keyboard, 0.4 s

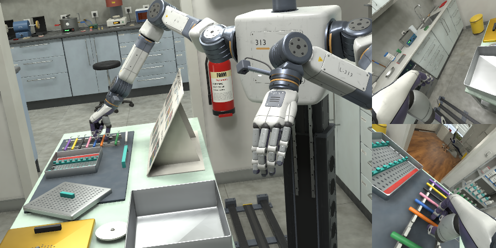R -403 600 1859, 0 100 0, -100 0 -6, 5, tips 15 33 124, 16 60 125, 7 44 74, -10 40 66, -22 39 60. L 130 383 940, 0 100 0, 52 0 86, 96, tips 15 12 123, 21 -106 124, 4 -106 125, -13 -107 122, -28 -104 102. Base. Camera 631, -3 30 95, 99 11 0

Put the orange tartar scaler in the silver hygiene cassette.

R> d1 f1 x3 thumb 0 4 0 index 0 -3 0
